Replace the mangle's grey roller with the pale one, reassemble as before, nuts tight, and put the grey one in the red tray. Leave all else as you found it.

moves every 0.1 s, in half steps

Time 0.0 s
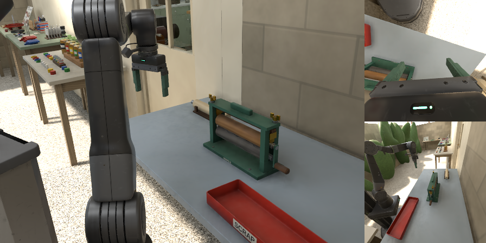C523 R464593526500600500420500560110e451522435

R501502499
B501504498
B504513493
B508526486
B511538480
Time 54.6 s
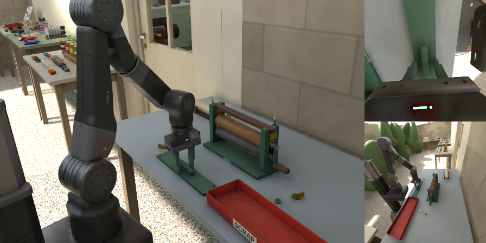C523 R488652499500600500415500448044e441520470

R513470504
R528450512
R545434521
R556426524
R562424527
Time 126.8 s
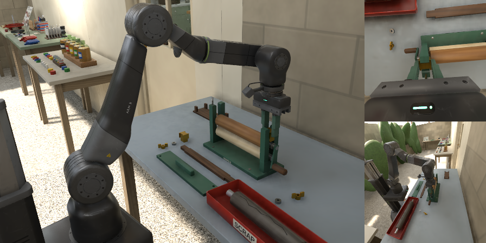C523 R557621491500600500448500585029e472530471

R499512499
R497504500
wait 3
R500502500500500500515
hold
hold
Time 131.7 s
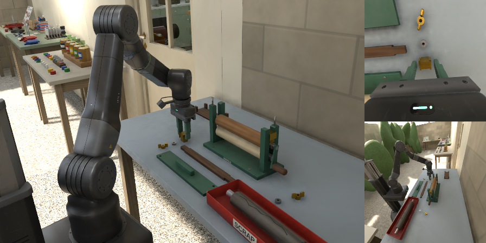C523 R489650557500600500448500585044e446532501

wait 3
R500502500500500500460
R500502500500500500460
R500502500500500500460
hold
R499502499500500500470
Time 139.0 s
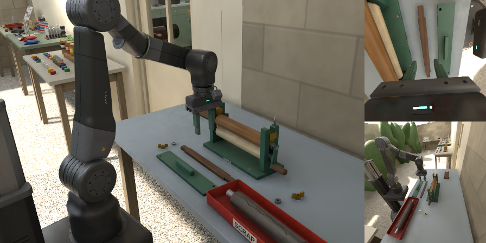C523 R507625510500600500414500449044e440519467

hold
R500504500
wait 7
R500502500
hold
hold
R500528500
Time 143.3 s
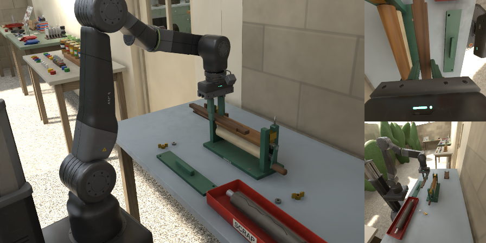C523 R518612514500600500415500448027e444520469

R568424521
R575434523
R572452522
R563472519
R545496515
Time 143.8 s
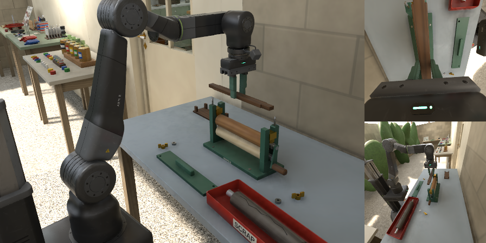C523 R537598519499600500415499448027e456524476

R522522509
R507540502
R500550500
R499552499
R499546499
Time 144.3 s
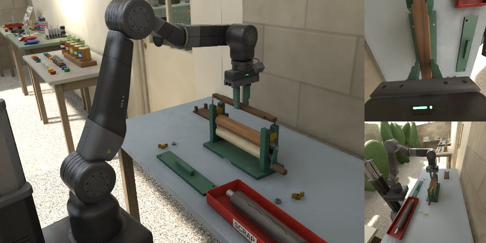C523 R539609520500600500415500448027e460527478

R499530499
hold
hold
R499502499
hold
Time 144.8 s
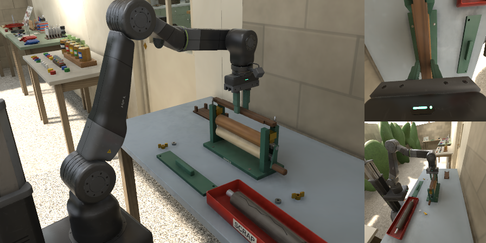C523 R539612520500600500415500448027e460527479

hold
hold
R497512500
R497522500
R500526500
R500524500
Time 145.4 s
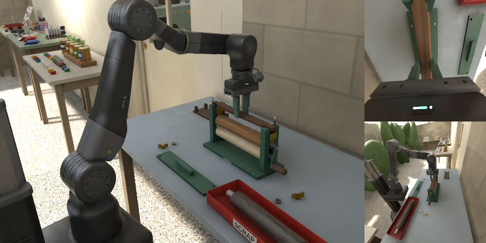C523 R539616520500600500415500448027e461527480

R499516499
hold
hold
R500502500499500499514
hold
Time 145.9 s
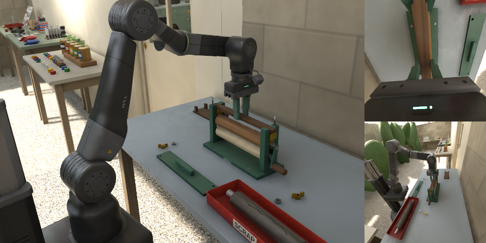C523 R539618520500600500415500448027e461528480

hold
hold
R497496500
R494472497
R486448494
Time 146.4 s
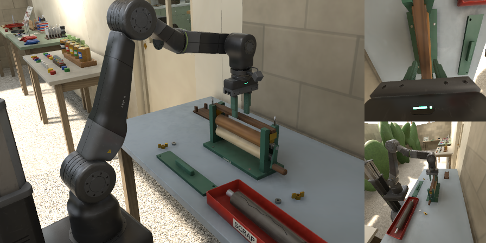C523 R538613520500600500415500448041e460527479

R466444485
R448452478
R427474468
R412500460
R406522457
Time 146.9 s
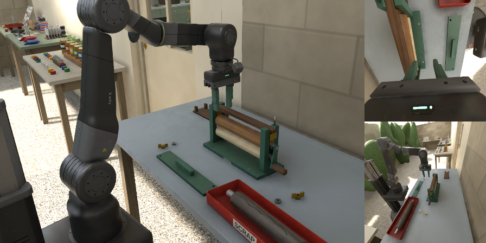C523 R520606512501600500415500448041e445520469

R407534459
R409542460
R412548460
R417552463
R424550468
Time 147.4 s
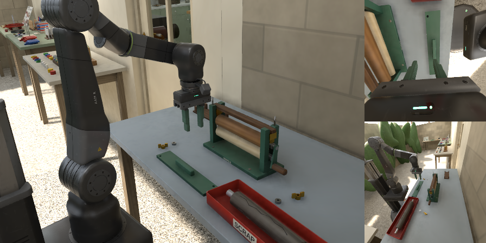C523 R496619502501600500415500448041e430517456

R442540475
R461528482
R480516491
hold
hold
hold
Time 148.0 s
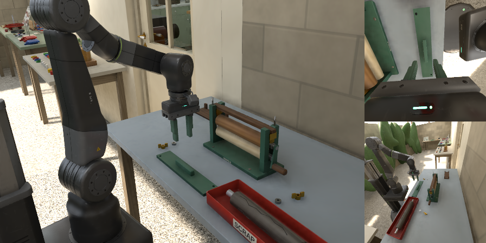C523 R488623498500600500415500448041e425516452

hold
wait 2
R500526500500500500495
R499554501
R499576501
R500588500
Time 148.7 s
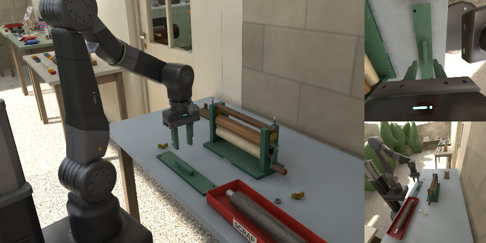C523 R488633499500600499415500448041e430517457

R500588500
R500578500
R500558500
R500538500
R500520500
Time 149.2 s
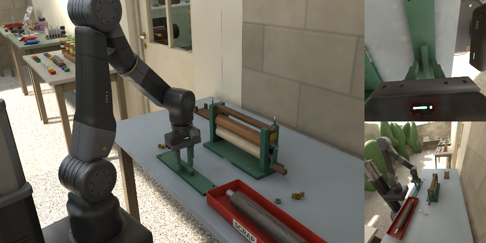C523 R489651499500600499415500448036e441520470

hold
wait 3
R500502500500500500464
hold
hold
hold
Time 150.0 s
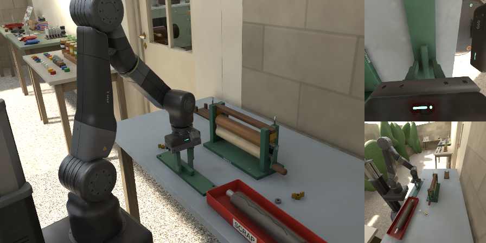C523 R489652499500600500415500448028e441520470

hold
hold
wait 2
R500486500
R501456499
R510426504
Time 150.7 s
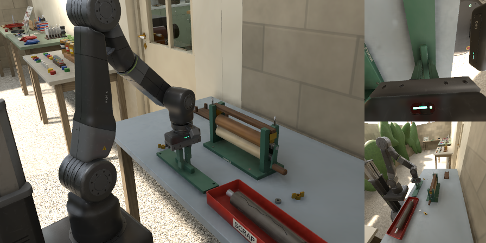C523 R489648499500600499415500448016e439519467

R521402510
R535396516
R548400521
R558410525
R566416528
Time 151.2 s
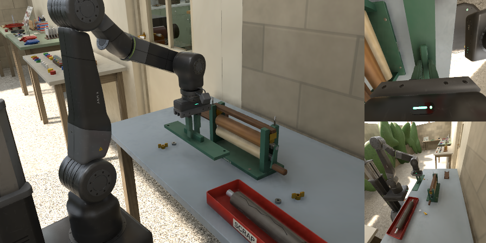C523 R499622503500600499415500448016e432517459

R572420531
R576426532
R579432535
R583438537
R586446537501500499500
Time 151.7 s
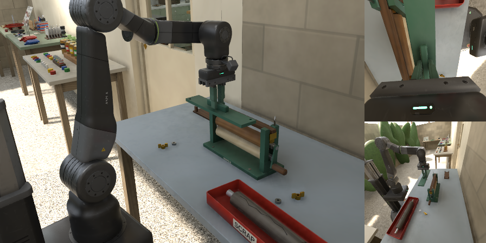C523 R520602512500600499415500448016e443520467

R586456537
R576474532
R558498525
R534516515
R511528506
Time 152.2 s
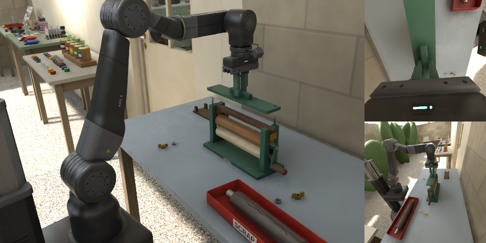C523 R538598520500600500415500448016e457525477

R500524500
R499512499
hold
hold
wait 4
R497502500
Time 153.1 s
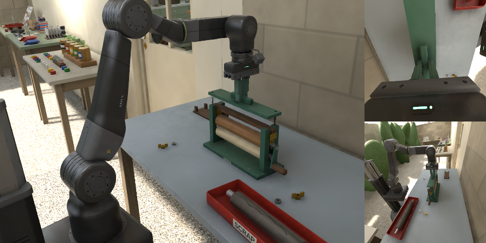C523 R539601520500600500415500448016e458526477

R497506500
R499508499
R499510499
R499510499
R499508499
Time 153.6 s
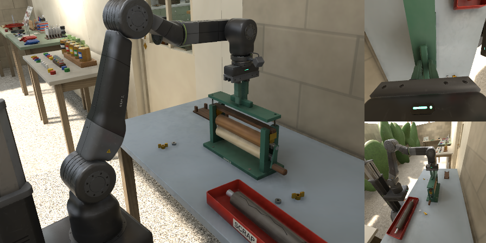C523 R539604520500600500415500448016e458526478

R499508499
R499510499
R497510500
R497508500
R499508499
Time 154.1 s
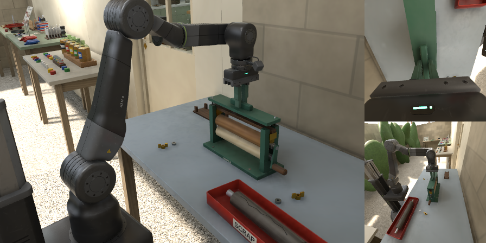C523 R538607520500600500415500448016e459526478

R499508499
R499508499
R499508499
R499510499
R499508499
